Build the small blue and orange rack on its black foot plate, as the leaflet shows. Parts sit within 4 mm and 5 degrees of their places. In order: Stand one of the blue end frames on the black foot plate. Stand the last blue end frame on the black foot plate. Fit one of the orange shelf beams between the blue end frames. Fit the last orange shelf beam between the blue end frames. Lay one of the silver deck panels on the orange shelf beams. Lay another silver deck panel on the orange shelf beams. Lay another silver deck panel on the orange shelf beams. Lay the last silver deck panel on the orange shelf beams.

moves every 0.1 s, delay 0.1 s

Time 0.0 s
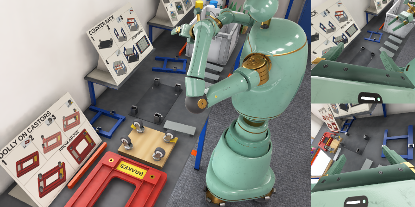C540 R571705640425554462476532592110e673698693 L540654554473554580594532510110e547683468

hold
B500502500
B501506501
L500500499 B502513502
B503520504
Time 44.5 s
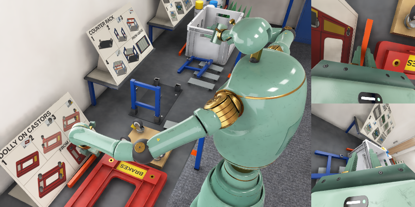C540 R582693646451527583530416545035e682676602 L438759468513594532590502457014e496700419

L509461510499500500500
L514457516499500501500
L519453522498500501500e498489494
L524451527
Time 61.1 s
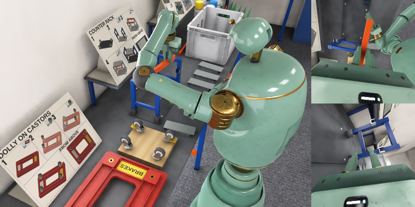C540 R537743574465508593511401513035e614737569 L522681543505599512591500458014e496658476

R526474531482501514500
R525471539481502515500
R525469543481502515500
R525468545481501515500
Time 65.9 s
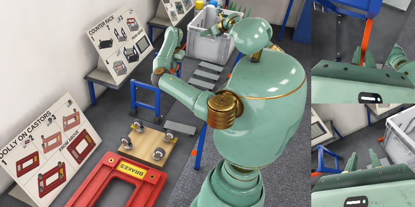C540 R576693640436557552563501577035e670702602 L531716575506599510591499459014e514676501

L502504503501500499500
L501505501
L500504499502500499500e496502497
L501505499502500499500e495502495
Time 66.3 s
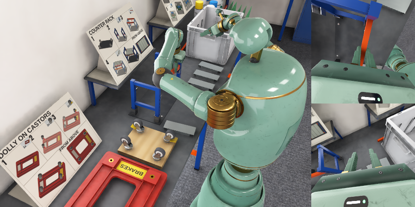C540 R576693640436557552563501577035e670702602 L532718577507599511591498459014e514678501

L501507499503500498500
L500509499504500498500
R500499500 L500509499506500498500
L500509498506500497500
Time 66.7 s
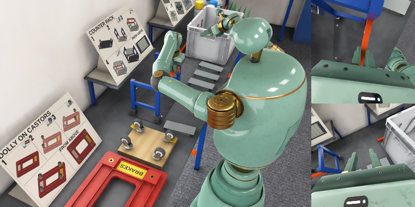C540 R576693640436557552563501577035e670702602 L532721577509598517591498459014e511682498

L501509499506501497500
L501508499505501497500
L501507499504500498500
L501504499503500498500
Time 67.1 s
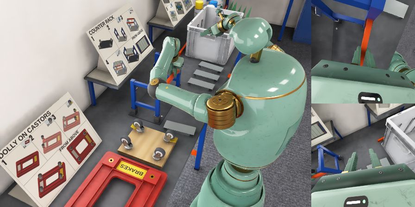C540 R576693640436557552563501577035e670702602 L532725576513596525591498459014e509688494

L500504499503500499500
L500504499502500499500
hold
L501502499
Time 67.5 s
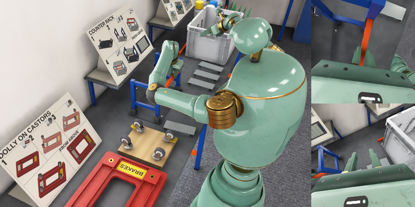C540 R576693640436557552563501577035e670702602 L532726576515594530591498459014e508691491

L501502499499500500500
hold
hold
L500499500
hold
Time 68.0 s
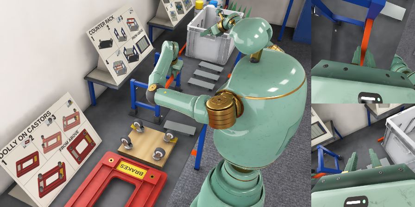C540 R576693640436557552563501577035e670702602 L532726576515594530591498459014e508691491

L500499499500500500500
hold
hold
hold
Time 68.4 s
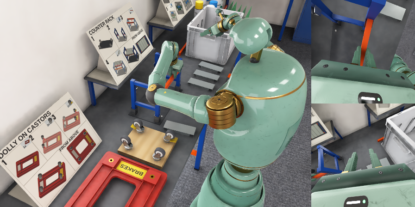C540 R576693640436557552563501577035e670702602 L532726576515594530591498459014e508691491

L501500500500500500515
L501500500500500500513
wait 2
L500498500
L500490499
